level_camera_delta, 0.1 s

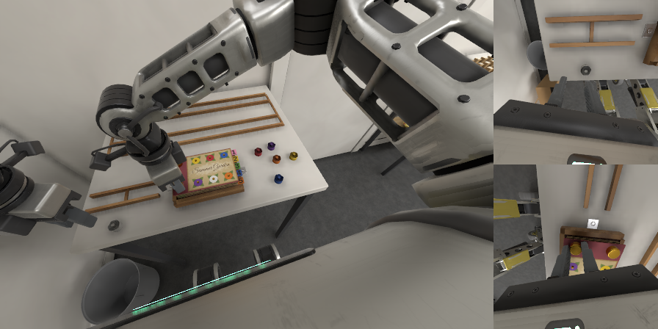R -172 360 195, 0 100 0, -56 0 83, 22. L -345 342 98, 0 100 0, 100 0 1, 34. Base. Head -17 55. Camera 1205, 0 82 57, 100 0 0

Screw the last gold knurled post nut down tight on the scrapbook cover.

R500500500500500500510
